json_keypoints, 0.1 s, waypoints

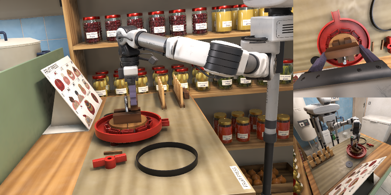R 714 37 147, 0 0 -100, -1 100 0, 99. Base. Camera 669 1052 432, 0 -96 -27, -100 2 -8
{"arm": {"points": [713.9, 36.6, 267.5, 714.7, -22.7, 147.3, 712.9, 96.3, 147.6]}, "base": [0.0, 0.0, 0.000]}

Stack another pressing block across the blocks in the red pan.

{"arm": {"points": [719.7, 37.5, 256.4, 720.4, -16.8, 136.3, 718.8, 92.3, 136.5]}, "base": [0.0, -0.1, 0.000]}
